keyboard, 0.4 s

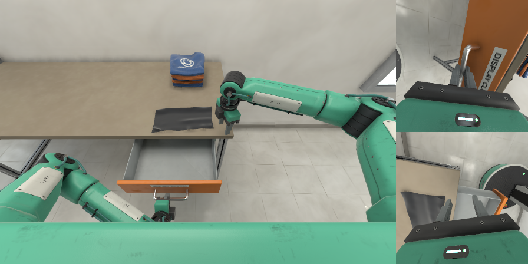R 112 522 435, -1 100 0, 34 0 -94, 51. L -131 716 195, -1 67 75, -1 -75 67, 12. Base. Head 0 52. Camera 1408, 0 79 61, 100 0 0

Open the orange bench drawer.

L> s9 x12
